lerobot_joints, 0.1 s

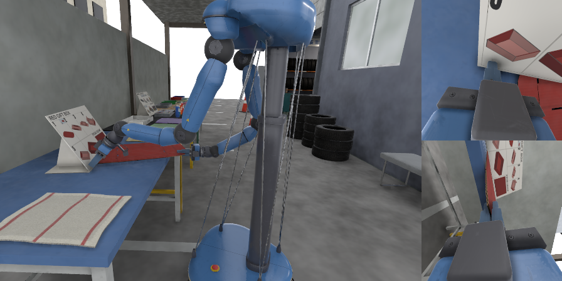R joints -9 -24 83 -39 37 -57, 409 -74 803, 85 53 0, 0 0 100, 7. L joints 4 17 79 -20 -60 31, 660 323 831, 55 33 -76, 51 -86 0, 0. Torso joints 681. Base. Camera -207 1075 1232, 33 -91 -26, -94 -35 3
{"right_j1.pos": -9.5, "right_j2.pos": -23.6, "right_j3.pos": 82.9, "right_j4.pos": -39.3, "right_j5.pos": 37.4, "right_j6.pos": -57.1, "right_grip.pos": 7, "left_j1.pos": 4.2, "left_j2.pos": 16.6, "left_j3.pos": 78.8, "left_j4.pos": -19.5, "left_j5.pos": -59.9, "left_j6.pos": 31.1, "left_grip.pos": 0, "t1.pos": 681.4, "forward.pos": 0.0, "left.pos": 0.0, "turn_left.pos": 0.0}

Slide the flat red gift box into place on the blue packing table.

{"right_j1.pos": -9.5, "right_j2.pos": -23.7, "right_j3.pos": 82.9, "right_j4.pos": -39.1, "right_j5.pos": 37.5, "right_j6.pos": -57.3, "right_grip.pos": 42, "left_j1.pos": 3.9, "left_j2.pos": 16.1, "left_j3.pos": 79.1, "left_j4.pos": -19.7, "left_j5.pos": -60.0, "left_j6.pos": 31.4, "left_grip.pos": 0, "t1.pos": 681.4, "forward.pos": 0.1, "left.pos": -0.1, "turn_left.pos": 0.0}
